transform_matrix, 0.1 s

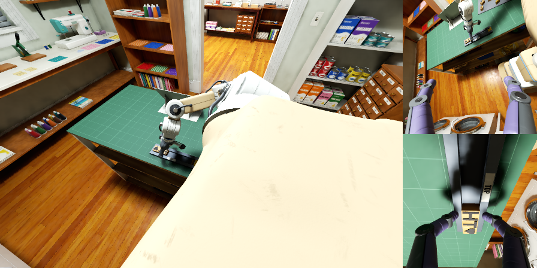R 357 -377 894, 34 0 -94, 2 100 1, 45, tips 0 -30 146, 0 32 147. L 288 45 1252, 25 -58 -77, -88 19 -43, 126, tips 0 75 146, 0 -74 147. Base. Head -70 50. Camera 41 -74 1505, 22 -60 -77, -94 -34 0
right matrix: -0.940 0.019 0.341 0.357 0.020 1.000 0.000 -0.377 -0.341 0.007 -0.940 0.894; gripper: 0.045; thumb: 0.000 -0.030 0.146; index: 0.000 0.032 0.147
left matrix: -0.398 -0.881 0.254 0.288 -0.790 0.189 -0.583 0.045 0.466 -0.433 -0.771 1.252; gripper: 0.126; thumb: 0.000 0.075 0.146; index: 0.000 -0.074 0.147
base: 0.000 0.000 0.000
head: -1.222 0.873

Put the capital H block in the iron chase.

right matrix: -0.939 0.020 0.343 0.357 0.020 1.000 -0.004 -0.377 -0.343 0.003 -0.939 0.896; gripper: 0.044; thumb: 0.000 -0.031 0.147; index: 0.000 0.031 0.147
left matrix: -0.399 -0.881 0.255 0.288 -0.790 0.188 -0.584 0.045 0.466 -0.434 -0.771 1.252
